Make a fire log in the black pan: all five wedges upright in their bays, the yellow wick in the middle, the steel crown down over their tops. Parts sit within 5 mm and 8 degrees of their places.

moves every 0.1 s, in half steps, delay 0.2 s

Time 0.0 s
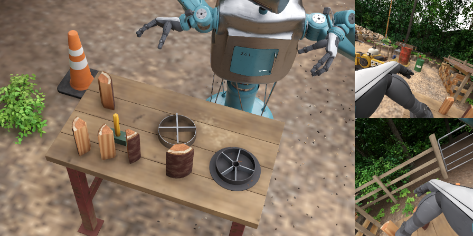C552 R479807592436538433430507571096t515488623i521606624m504606625e489773661 L623798556416549476479511597096t515512623i521394624m504394625e708830588

hold
R499496502498494491500t500506501i500494501m500494500
R498490508498486479500t500511501i500489501m500488500e474532544
R494484513494480463500t500511501i500488501m500488500e470548572
R493480515491476447500t500512500i500488500m500488500e471560583
R492478514489474438500t500512500i500489500m500488500e480560580
R492480514487476438500t500512500i500489500m500488500e476562560
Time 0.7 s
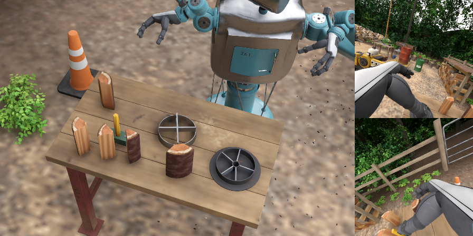C552 R479805594458549424426530560077t515500624i521592626m504593625e483782675 L623798556416549476479511597096t515512623i521394624m504394625e708831588

R492484512486478437500t500513500i500489500m500488500e475560541
R489488509484480437500t500511500i500489500m500488500e474560525
R489490507484482437500t500503500i500498500m500499500
R489494507483484438500t501516498i500490499m500495499
R491496503484488443500t500502500i500497500m500497500
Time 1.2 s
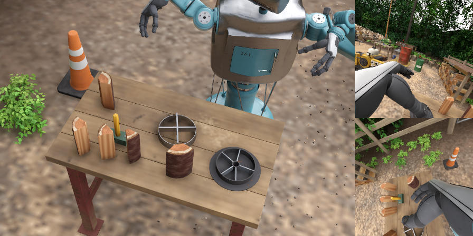C552 R479800596506548413448576538045t515517624i521576626m504576625e475799684 L623798556416549476479511597096t515512623i521394624m504394625e709830588

R491498502484490449500t500499500i500499500m500499500
R493500502481490451500t501511498i500492498m500494499
R492502500481490446500t500499500i500501500m500499500
R490504499479490439500i500501500
R490506497477492439500
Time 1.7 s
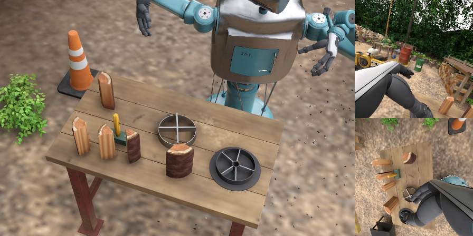C552 R477799597535522409491598520029t516527623i521569624m504572625e468817682 L623798556416549476479511597096t515512623i521394624m504394625e709830588

R491508495477494439500
R492512493475494436500
R492514491475496436500
R490516491477498437500
R491518487478500435500
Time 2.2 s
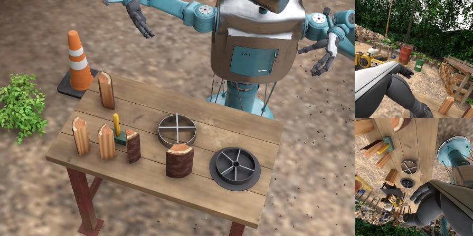C552 R475799595541476412548588498038t515521624i521573625m504573625e470830690 L623798556416549476479511597096t515512623i521394624m504394625e709830588

R492518485478502435500
R493520483480502435500
R493522481482504434500
R492524479487506433500
R492526477490506434500e515558498
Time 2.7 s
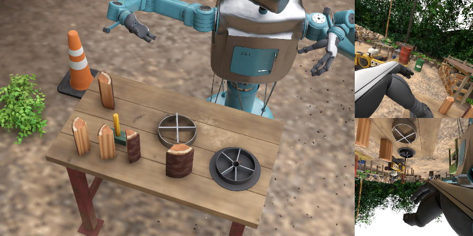C552 R472803591512442420589542483038t515520624i521573625m504573625e475843695 L623798556416549476479511597096t515512623i521394624m504394625e709830588

R492528472495508434500
R488530469499508433500
R485532466508510433500
R482534463516510434500
R481538459523510436500
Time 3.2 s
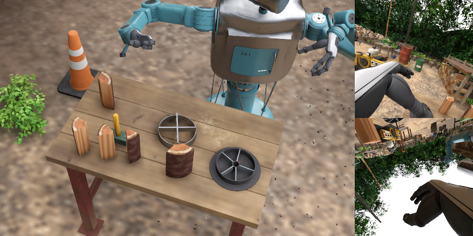C552 R467810584469446422595481475038t515520624i521573625m504573625e479858694 L623798556416549476478511597096t515512623i521394624m504394625e709830588

R480542454532510441500
R477548451541512448500
R474548448546512451500
R472550446551512457500
R469552443556512460500
